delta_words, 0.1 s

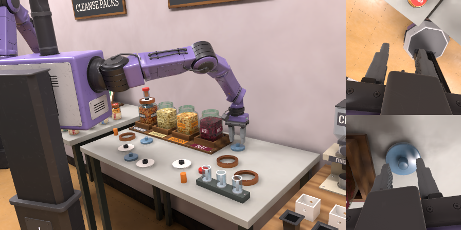R 243 557 1297, 0 100 0, 83 0 -56, 42. L -634 331 1508, 0 100 0, 94 0 -34, 46. Base. Camera 593, -3 30 95, 100 9 0

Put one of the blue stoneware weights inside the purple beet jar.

R down 18 tipaway 0 L right 0 B500500500
